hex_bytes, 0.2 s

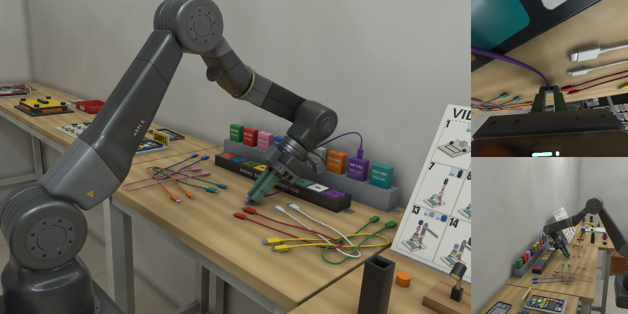R 60 362 883, -61 76 -22, 34 0 -94, 15. Base. Camera 385, 1 29 96, 100 -4 0

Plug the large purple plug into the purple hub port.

7958087638288547E0FF7800800800
